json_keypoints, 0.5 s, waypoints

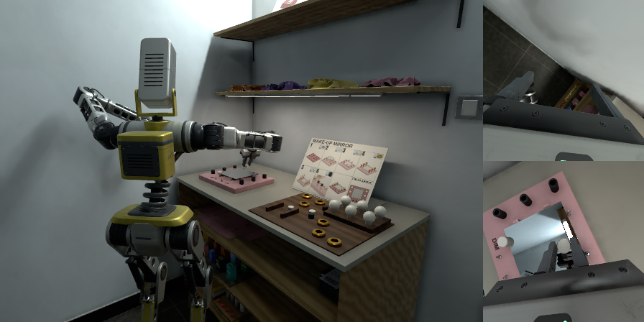R 603 -282 99, 43 30 -85, 57 -82 -1, 26. L 393 286 169, 12 32 -94, 94 -34 0, 110. Base. Camera -1018 -482 493, 96 14 -22, 14 -99 -1
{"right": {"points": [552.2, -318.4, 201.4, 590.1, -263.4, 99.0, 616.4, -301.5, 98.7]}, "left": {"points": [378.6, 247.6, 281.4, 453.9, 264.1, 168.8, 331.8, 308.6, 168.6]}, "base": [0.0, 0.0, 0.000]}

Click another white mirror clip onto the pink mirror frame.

{"right": {"points": [624.6, -284.3, 187.2, 675.5, -246.6, 84.8, 685.0, -264.5, 84.9]}, "left": {"points": [379.4, 248.1, 281.3, 454.1, 264.3, 168.3, 331.9, 308.5, 168.5]}}
